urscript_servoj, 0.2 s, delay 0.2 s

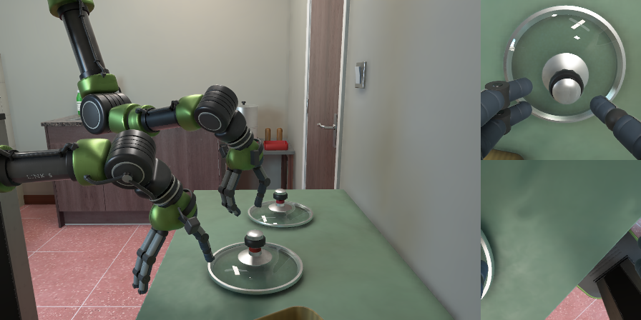R joints -14 -6 99 25 -61 138, 458 -82 94, -1 0 -100, -64 -77 0, 126, tips 0 -75 145, 12 74 146, -12 74 146. L joints -22 12 88 -37 -84 -113, 561 102 158, 1 0 -100, 69 72 1, 51, tips 0 35 146, 12 -33 147, -12 -33 147. Torso joints 774. Base. Camera 685 -646 447, -17 96 -23, 98 18 -1
servoj([-0.2512, -0.1058, 1.7263, 0.4435, -1.0707, 2.4115]) # right
rq_move(0) # right
set_thumb([0.000, -0.075, 0.145]) # right
set_index([0.012, 0.074, 0.146]) # right
set_middle([-0.012, 0.074, 0.146]) # right
servoj([-0.3806, 0.2144, 1.5386, -0.6504, -1.4658, -1.9795]) # left
rq_move(152) # left
set_thumb([0.000, 0.035, 0.146]) # left
set_index([0.012, -0.033, 0.147]) # left
set_middle([-0.012, -0.033, 0.147]) # left
set_torso([0.774])
set_base([0.000, 0.000, 0.0000])

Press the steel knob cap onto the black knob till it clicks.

servoj([-0.2507, -0.1042, 1.7236, 0.4438, -1.0704, 2.4108]) # right
servoj([-0.3984, 0.0921, 1.8298, -0.6515, -1.6148, -2.0709]) # left
rq_move(144) # left
set_thumb([0.000, 0.037, 0.145]) # left
set_index([0.012, -0.035, 0.147]) # left
set_middle([-0.012, -0.035, 0.147]) # left
set_base([0.000, 0.000, 0.0001])
